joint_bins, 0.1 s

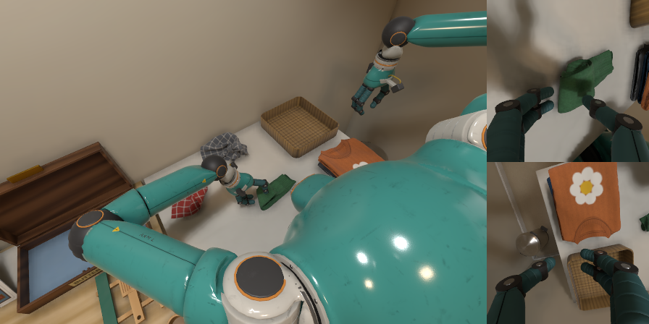R joints 132 109 -119 126 104 -83 -43, 323 -389 1021, -1 -1 -100, 18 98 -1, 37, tips 0 -27 145, 12 27 146, -12 27 146. L joints 78 57 -84 117 -85 49 -40, 337 48 843, -17 -47 -87, -28 -82 50, 42, tips 0 30 146, 12 -29 146, -12 -29 146. Torso joints 474. Base. Camera 1 254 1545, 55 -27 -79, -53 -85 -8

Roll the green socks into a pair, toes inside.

128 128 128 128 128 128 128 75 128 128 128 128 128 128 128 128 128 127 125 127 127 124 127 131 85 128 128 128 128 128 128 128 128 128 128 128 128 128
